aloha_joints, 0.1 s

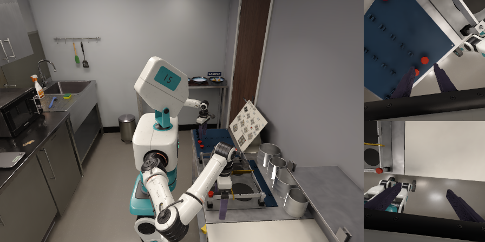R joints 113 74 -81 120 -67 113 -128, 329 -330 310, 0 0 -100, 0 -100 0, 128. L joints 84 98 -88 112 -91 86 -19, 319 499 121, -1 0 -100, -55 -84 1, 52. Torso joints 400. Base. Camera 188 -986 1046, -2 88 -47, 100 2 -1
[1.464, 1.714, -1.539, 1.954, -1.581, 1.505, -0.336, 0.41, 1.973, 1.287, -1.408, 2.098, -1.172, 1.974, -2.238, 1.00, 0.400, 0.000, 0.000, 0.000]

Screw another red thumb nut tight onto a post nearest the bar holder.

[1.404, 1.703, -1.592, 1.946, -1.620, 1.394, -0.333, 0.41, 1.973, 1.287, -1.408, 2.098, -1.172, 1.974, -2.238, 1.00, 0.400, 0.000, 0.000, 0.000]
